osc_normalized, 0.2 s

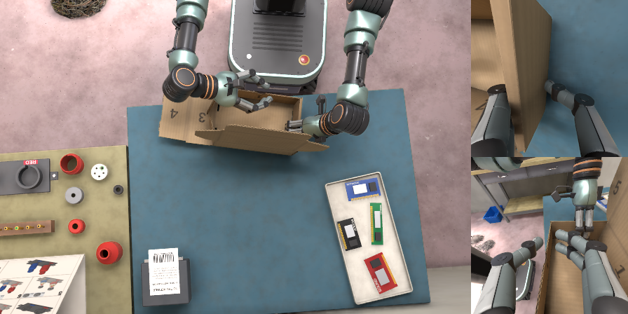R 525 -74 987, -11 88 -47, 99 9 -6, 19, tips 0 -19 145, 12 18 147, -12 17 146. L 603 31 876, -1 -40 -92, 1 92 -40, 3, tips 0 -1 143, 12 -21 145, -12 -21 145. Base. Camera 877 -123 2161, -15 -1 -99, -7 100 0

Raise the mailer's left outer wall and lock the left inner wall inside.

[0.017, 0.160, -0.019, 0.030, -0.010, -0.014, 0.69, 0.000, 0.000, 0.000, 0.000, 0.000, 0.000, 0.000, 0.000, 0.000, 0.000, -0.002, 0.000, 0.000, 0.000, 0.000, 1.00, 0.000, 0.063, 0.050, 0.000, -0.046, 0.014, 0.000, -0.049, 0.019, 0.000, 0.000, 0.000]
